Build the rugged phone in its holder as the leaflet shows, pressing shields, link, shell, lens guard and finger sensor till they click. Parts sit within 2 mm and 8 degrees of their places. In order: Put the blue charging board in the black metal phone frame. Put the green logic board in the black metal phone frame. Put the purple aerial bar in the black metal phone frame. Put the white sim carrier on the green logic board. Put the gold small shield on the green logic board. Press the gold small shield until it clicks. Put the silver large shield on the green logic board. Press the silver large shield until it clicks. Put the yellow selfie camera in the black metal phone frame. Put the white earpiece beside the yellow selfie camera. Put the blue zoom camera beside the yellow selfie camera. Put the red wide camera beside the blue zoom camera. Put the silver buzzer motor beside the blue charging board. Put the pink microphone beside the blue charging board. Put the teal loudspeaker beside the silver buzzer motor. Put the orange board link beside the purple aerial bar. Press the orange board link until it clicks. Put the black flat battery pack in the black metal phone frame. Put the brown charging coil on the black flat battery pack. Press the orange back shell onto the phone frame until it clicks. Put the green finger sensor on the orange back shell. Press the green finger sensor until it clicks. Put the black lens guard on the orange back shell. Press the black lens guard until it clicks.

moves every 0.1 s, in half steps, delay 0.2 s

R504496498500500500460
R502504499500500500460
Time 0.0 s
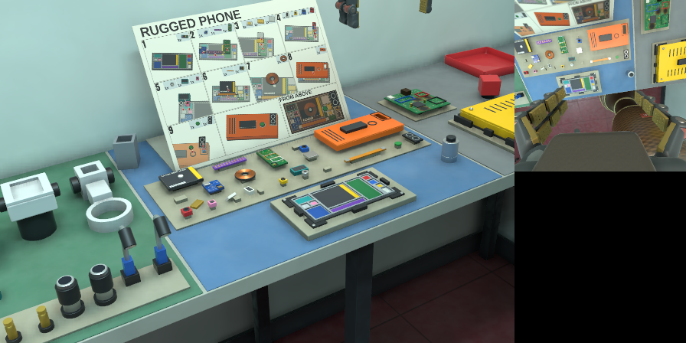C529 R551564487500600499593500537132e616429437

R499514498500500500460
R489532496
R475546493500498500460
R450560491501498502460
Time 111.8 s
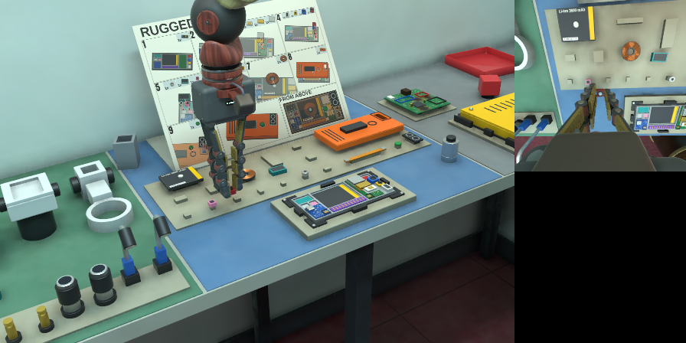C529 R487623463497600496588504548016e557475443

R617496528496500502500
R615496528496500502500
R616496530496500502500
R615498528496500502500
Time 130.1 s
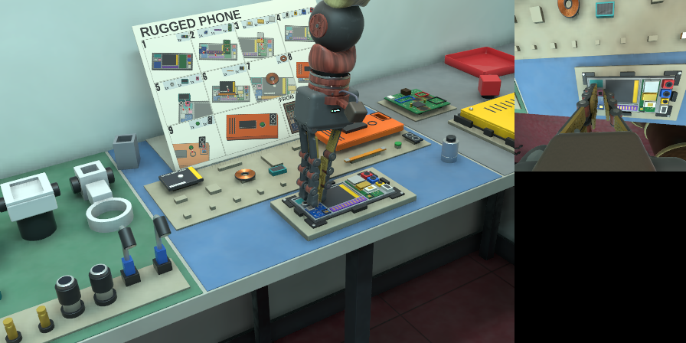C529 R518628458487599490587516547012e570465446

hold
hold
hold
hold
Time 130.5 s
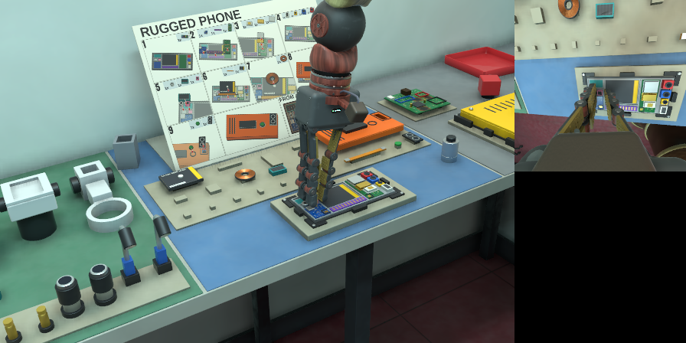C529 R518628458486599491587516547017e571465446

hold
R504490498502500499521
R503484501
R497480512502500499500
R490482528503502497500
R480486548504502494500
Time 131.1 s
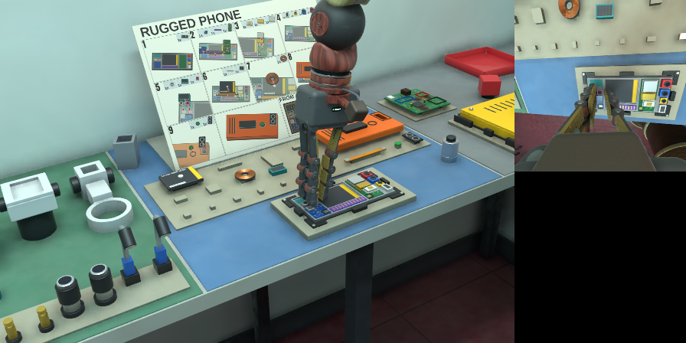C529 R518626458487599491587516547017e571463446

R473492562503504492500
R466496576505504491500
R465496585507506490500
R463496586507506490500
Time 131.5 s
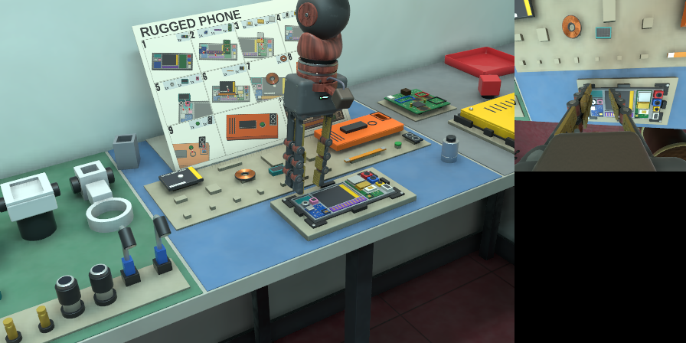C529 R513624469491599493588511545038e568466451

R465498581507506490500
R471504567506504493500
R478506553506502493500
R488508532
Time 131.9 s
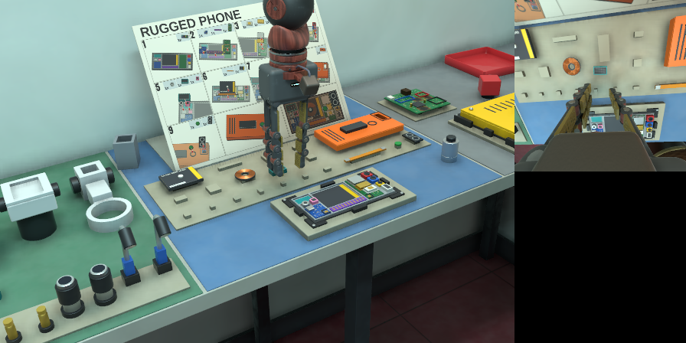C529 R506625485498600497591503542038e564473458

R494508516
R501506502
hold
R502496499
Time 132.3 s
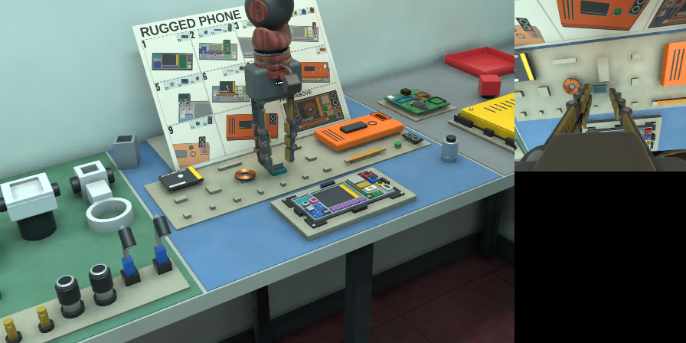C529 R503627492501600499591500542038e562477460

R502496499
hold
R502500499
R502504499
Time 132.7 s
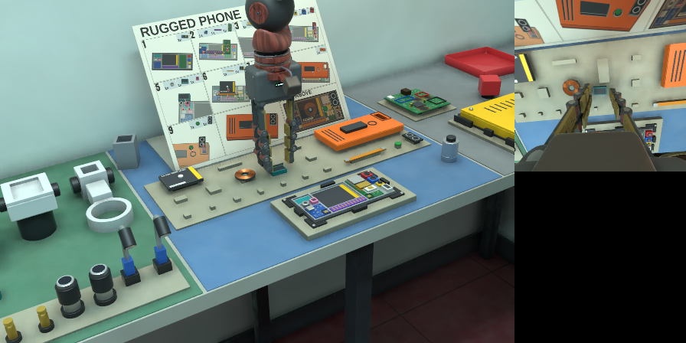C529 R503628492500600499591500542038e562477460

R502508499500502500500
R502510499
R504508498
R504504498
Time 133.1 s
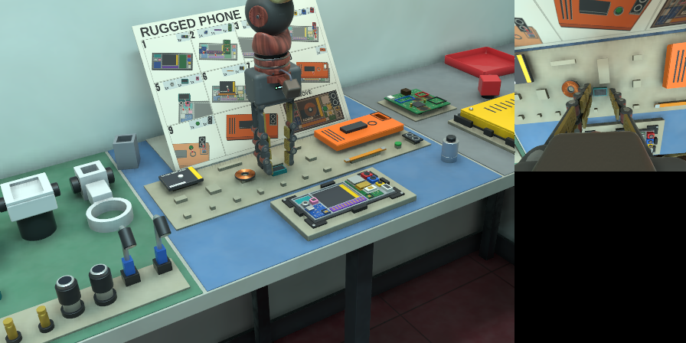C529 R502630492501600499591500541038e562479460

hold
hold
hold
R502496499500500500491
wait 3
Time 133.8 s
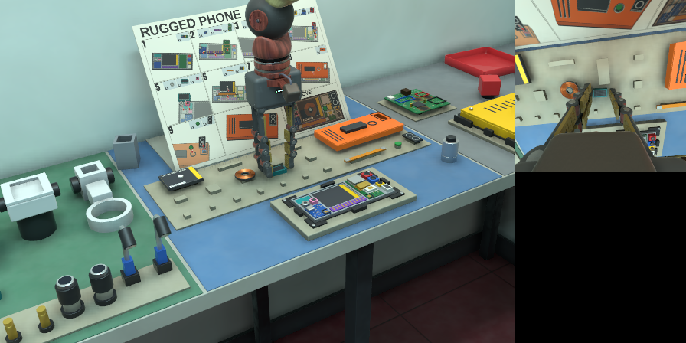C529 R502631492501600499591500541038e561479460

hold
hold
hold
hold
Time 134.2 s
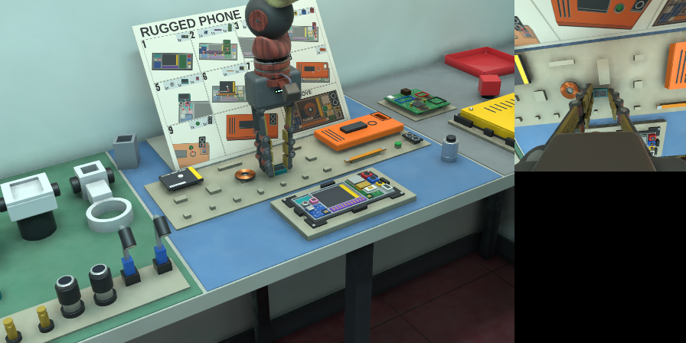C529 R502631492501600499591500541031e561479460

R503488497
R504478494
R508468479
R515466460502498499500
R522472436502496499500
R529482417504494500500
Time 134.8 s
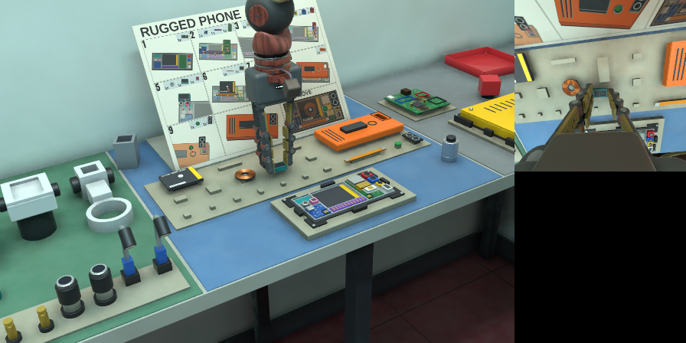C529 R503627489501600499591500541031e563474457

R533490407504494500500
R533494405502494499500
R528498418501496497500
R524502435501496497500
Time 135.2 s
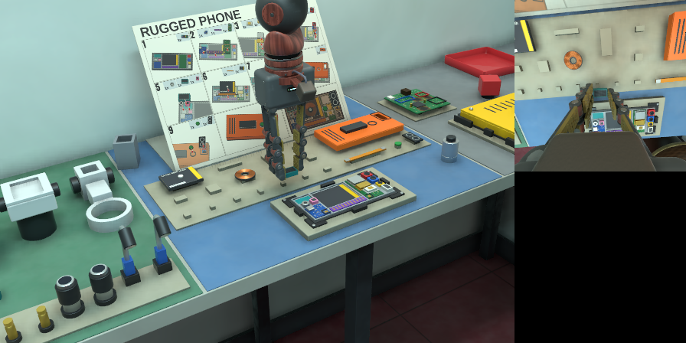C529 R509624473500600502590498545031e565467447

R517504458
R511506475
hold
R503500497
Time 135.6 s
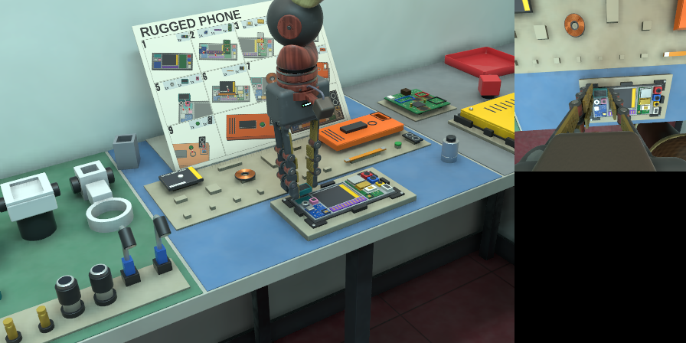C529 R513625461502600504588497547031e564466441

Re485498506
hold
hold
hold
